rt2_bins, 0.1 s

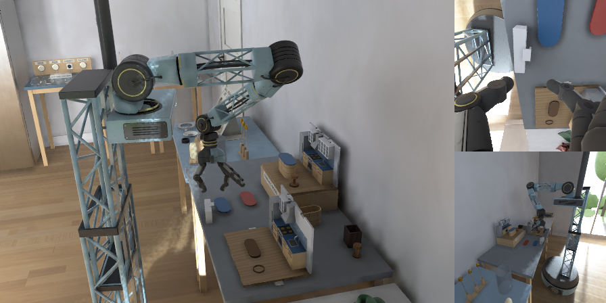R 300 215 156, 2 -18 -98, 100 6 1, 56, tips 0 -41 175, 30 125 157, 0 38 178, -30 122 159. Base. Camera 301 -1463 1046, 3 92 -40, 100 -5 -3

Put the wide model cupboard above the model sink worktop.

0 123 131 120 128 128 128 160 128 128 128 128 128 128 128 128 128 128 128 128 128 128 128
